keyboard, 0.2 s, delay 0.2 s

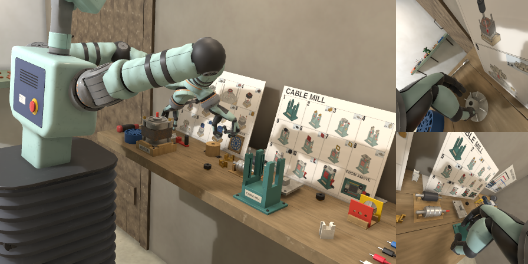R 113 459 1340, 0 100 0, 98 1 -21, 9, tips 14 24 91, 14 55 92, 5 36 62. L -86 568 1766, 0 100 0, 69 -1 -72, 35, tips 13 -16 104, 18 -63 105, 4 -63 105. Base. Camera 612, 2 32 95, 100 -6 0

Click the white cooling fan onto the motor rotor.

L> f6 i1
